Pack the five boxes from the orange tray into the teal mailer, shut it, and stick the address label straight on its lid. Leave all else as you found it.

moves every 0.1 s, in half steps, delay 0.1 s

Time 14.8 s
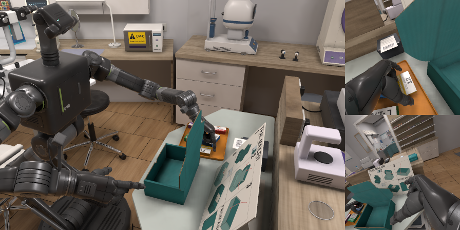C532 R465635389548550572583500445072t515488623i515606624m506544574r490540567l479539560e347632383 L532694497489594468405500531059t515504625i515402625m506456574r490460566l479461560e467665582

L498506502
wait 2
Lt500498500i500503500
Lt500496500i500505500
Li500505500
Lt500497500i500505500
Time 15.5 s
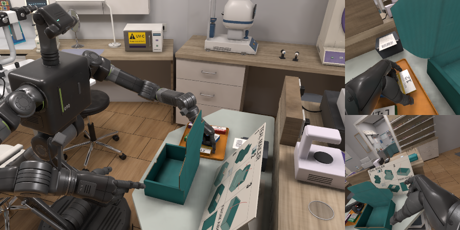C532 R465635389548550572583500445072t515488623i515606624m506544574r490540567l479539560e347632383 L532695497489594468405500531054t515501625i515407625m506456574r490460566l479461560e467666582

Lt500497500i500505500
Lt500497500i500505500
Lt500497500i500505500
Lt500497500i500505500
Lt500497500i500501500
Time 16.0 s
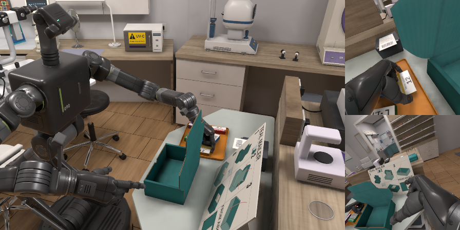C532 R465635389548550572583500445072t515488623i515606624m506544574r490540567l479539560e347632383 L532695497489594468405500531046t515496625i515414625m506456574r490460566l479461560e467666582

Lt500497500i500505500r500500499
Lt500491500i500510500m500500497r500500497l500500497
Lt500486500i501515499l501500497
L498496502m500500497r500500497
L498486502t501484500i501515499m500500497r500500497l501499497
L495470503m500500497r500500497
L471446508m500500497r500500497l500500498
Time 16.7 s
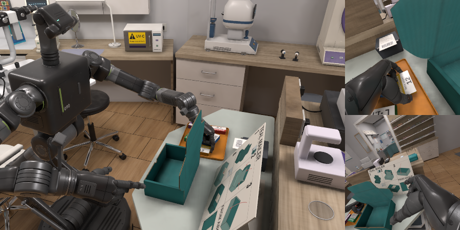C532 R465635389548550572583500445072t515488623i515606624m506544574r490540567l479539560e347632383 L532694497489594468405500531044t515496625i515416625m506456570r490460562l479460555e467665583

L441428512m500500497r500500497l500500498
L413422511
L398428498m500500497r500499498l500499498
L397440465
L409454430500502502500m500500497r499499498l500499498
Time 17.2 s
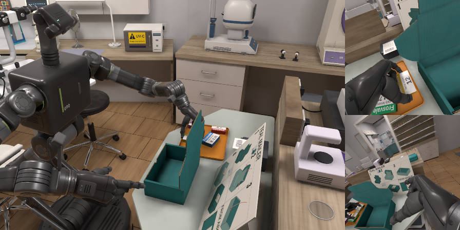C532 R465635389548550572583500445072t515488623i515606624m506544574r490540567l479539560e347632383 L514677497490594467405501531044t515495625i515416625m506456565r491459558l479460552e467664587

L423470399e522496414
L440482383e520492396
L455492374m500499499r500498499l500499500
L467498374500502500500
L475506374
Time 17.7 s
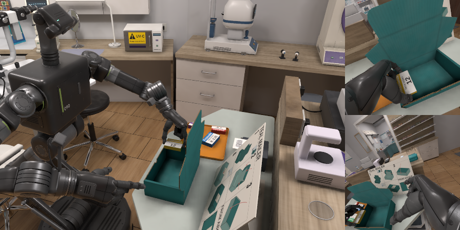C532 R465635389548550572583500445072t515488623i515606624m506544574r490540567l479539560e347632383 L499672474489594468405500532044t515495625i515416625m506456563r490458556l478459551e470663568

L482510377
L488508400
L492506430
L498502468
hold
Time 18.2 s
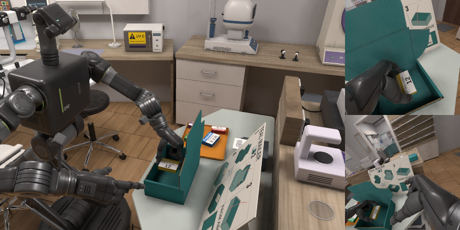C532 R465635389548550572583500445072t515488623i515606624m506544574r490540567l479539560e347632383 L495675446488594468406499533045t515495625i515416625m506455562r490457556l478458551e468660542

hold
hold
hold
L502512500500502500500
L504530497e497506505
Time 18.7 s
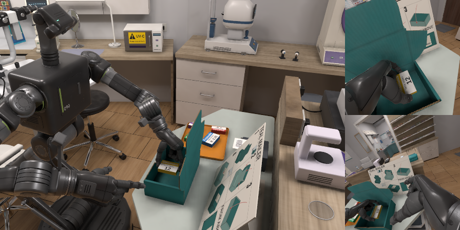C532 R465635389548550572583500445072t515488623i515606624m506544574r490540567l479539560e347632383 L495675445489594468405500533045t515495625i515416625m506455562r490457556l478458551e467660543

L502556500
L500572502
L500576502
L500564502
L498542502
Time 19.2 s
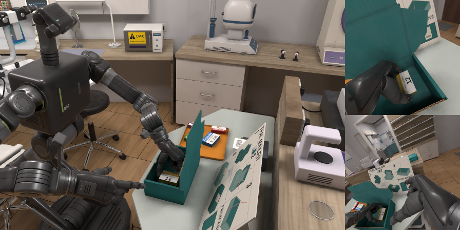C532 R465635389548550572583500445072t515488623i515606624m506544574r490540567l479539560e347632383 L496689445488594468406499533045t515495625i515416625m506455562r490457556l478458551e465665544

L498524502
hold
L498502502
hold
hold
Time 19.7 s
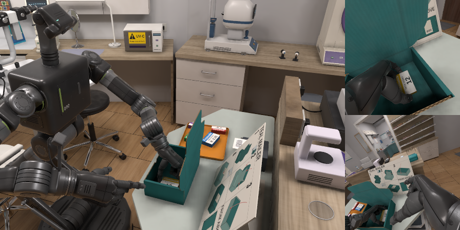C532 R465635389548550572583500445072t515488623i515606624m506544574r490540567l479539560e347632383 L496695445488594468406500533045t515495625i515416625m506455562r490457556l478458551e463668545

hold
Lt500492500i500508500
Lt499500500i500501500
Lt500501500i500499500
Lt500501500i500499500
Lt500502500i500498500
Lt500503500i500498500
L498496502t500505500i500492500m500501504r500501504l501502502
Lt500503500i500493500m500502507l500501503
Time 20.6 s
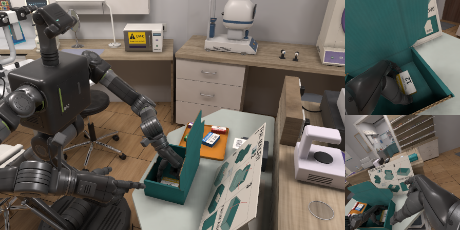C532 R465635389548550572583500445072t515488623i515606624m506544574r490540567l479539560e347632383 L496695445488594468406500533051t515500625i515412625m506455562r490457556l478458551e463668545

Lt501500500m500501509r500502507l501502505
Lt500498500l500501504
Lm500500504r500499503
Lm500500503r500500502l500500502
L498486502r500500502
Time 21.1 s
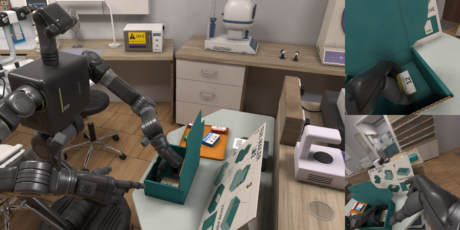C532 R465635389548550572583500445072t515488623i515606624m506544574r490540567l479539560e347632383 L496695445488594468406500533053t515500625i515406625m506457573r490459564l478460557e463668545

L498470502r500501502l500500502
L502444508502502498500
L503418518505504497500l501500501e526458499
L515414546516508491500e537446513
L524432581531512484500e541444533
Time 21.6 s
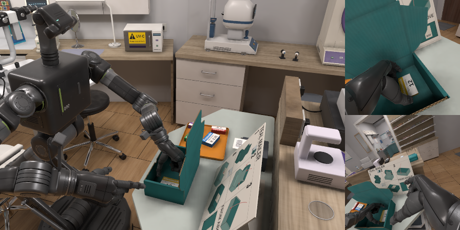C532 R465635389548550572583500445072t515488623i515606624m506544574r490540567l479539560e347632383 L496683447489595471406500535053t515500625i515406625m506457574r490460566l479460559e468661546

L532458612543516479500l500501500
L534472622541516482500
L533484628534514485500
L530492631526510487500
L532500630520508490500e508488600
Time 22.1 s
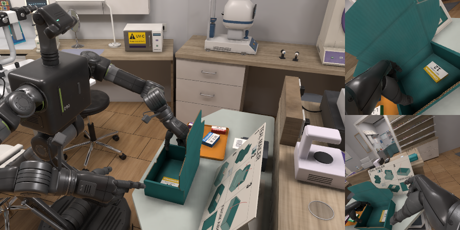C532 R465635389548550572583500445072t515488623i515606624m506544574r490540567l479539560e347632383 L505675475503600501411503546053t515500625i515406625m506457574r490460566l479461559e475654564

L543508624517506493500e501488600
L565516612517506493500e496486584
L586522593519506492500e496486560
L603526576522508489500
L610528560522508489500
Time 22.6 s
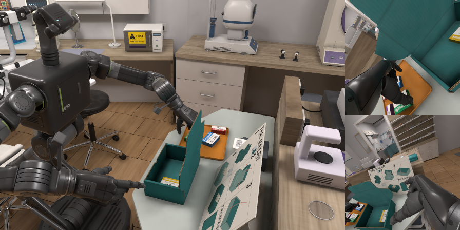C532 R465635389548550572583500445072t515488623i515606624m506544574r490540567l479539560e347632383 L518678501510598514414502551053t515500625i515406625m506457574r490460566l479461559e475651581

L601524547520508488500
L576518534515506491500
L547510521509504494500
L520502510
hold
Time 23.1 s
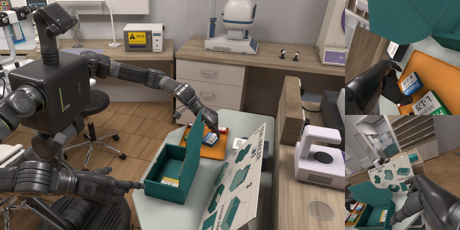C532 R465635389548550572583500445072t515488623i515606624m506544574r490540567l479539560e347632383 L541684512518594528417499556053t515500625i515406625m506457574r490460566l479461559e476648581

L498498500500500498500
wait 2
L498498502
hold
L499500504t500496500i500505500
L501506506
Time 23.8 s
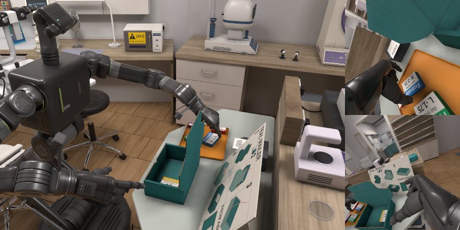C532 R465635389548550572583500445072t515488623i515606624m506544574r490540567l479539560e347632383 L541684512519594528417500556053t515500625i515406625m506457574r490460566l479461559e476649581

L502514512t500496500i500505500
L505524517t500499500
L505532517t500494500i500507500m500500498r500500499l500499499
L505540515t501500500i500501500m500499500r500500501l500500501
L502538510t500494500i500505500m500500499r500500499l501500500
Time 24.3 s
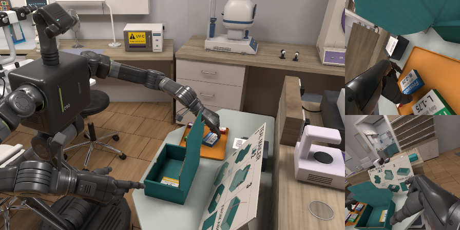C532 R465635389548550572583500445072t515488623i515606624m506544574r490540567l479539560e347632383 L542689514519594528417500556042t515493625i515415625m506457573r490460565l478461559e474651583

L499530504t500501500i500497500m500500501r500500501l500500501
L498516500
hold
L500500502
hold
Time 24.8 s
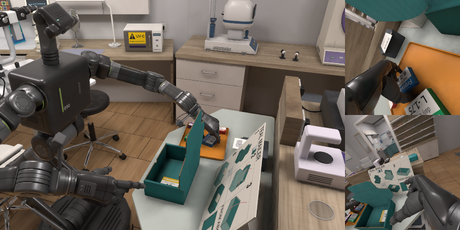C532 R465635389548550572583500445072t515488623i515606624m506544574r490540567l479539560e347632383 L542695515519594528417500556044t515494625i515413625m506456574r490460566l478461560e473653583

hold
Lt500499500i500503500
Lt500496500i500505500
hold
Lt500497500i500505500
Lt500497500i500505500
Lt500497500i500505500
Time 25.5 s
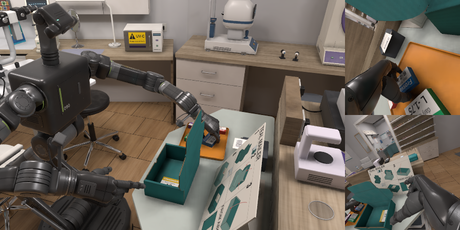C532 R465635389548550572583500445072t515488623i515606624m506544574r490540567l479539560e347632383 L542695515519594528417500556038t515490625i515418625m506456574r490460566l478461560e473653583

Lt500497500i500505500
Lt500500499i500501500
Lt501494499i501506499m500500499r500500499l501500499
Lt501488499i502511498m500500497r500500497l501500497
L498496502t500486499i501514498
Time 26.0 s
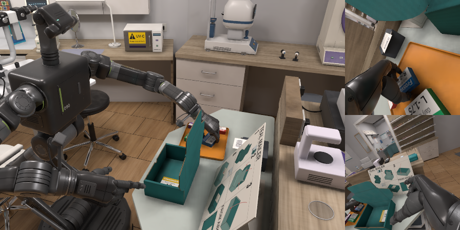C532 R465635389548550572583500445072t515488623i515606624m506544574r490540567l479539560e347632383 L542695515519594528417500556034t515488624i515423625m506456573r490460565l479461559e473653583

L498484502t500486499m500500497r500500497l501500497
L494468499500502500500t501484499i501515498m500500497r500500497l501500497
L471448485500516500500m500500497r500500497e507478513
L440438467500532500500m500500497r500500497l500500498e506474521
L415434452500548500500
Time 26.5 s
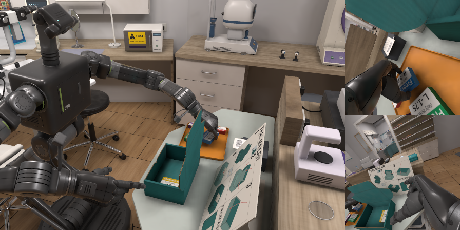C532 R465635389548550572583500445072t515488623i515606624m506544574r490540567l479539560e347632383 L539688513521594527421500562032t515487625i515423625m506456568r490460561l479461555e474651584

L401438442500556500500m500500497r500499497l500500498
L400446436500562502500
L405452431500562502500t500485498m500500497l500499498
L420462424498564500500m500499498r499499498
L433474419498564500500
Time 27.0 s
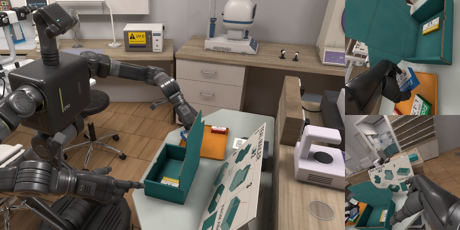C532 R465635389548550572583500445072t515488623i515606624m506544574r490540567l479539560e347632383 L515674495532594512464500593033t515487625i515423625m506456564r490459557l479460552e475646586

L449486416500564500500
L458494412500564502500t501485498m500499499r500498499l500499499
L470502410498562502500
L477506413498560500500
L484506430498548500500
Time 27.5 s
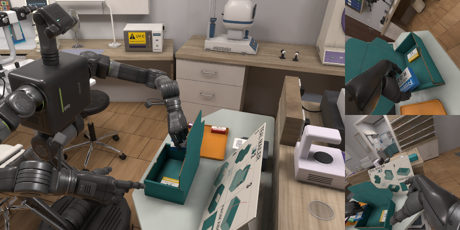C532 R465635389548550572583500445072t515488623i515606624m506544574r490540567l479539560e347632383 L505674472533594494517500598033t515487624i515423625m506455563r490457556l478459551e478646571

L488504451498534500500
L493500477498518500500
hold
hold
L498498502
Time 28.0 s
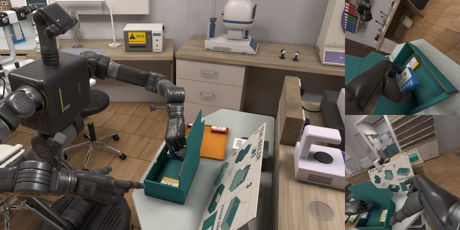C532 R465635389548550572583500445072t515488623i515606624m506544574r490540567l479539560e347632383 L503674465532594488533500594033t515487624i515423625m506455563r490457556l478459551e478646565

hold
hold
L498512502
L496530503500502498500e496508503
L497556505
L499570504
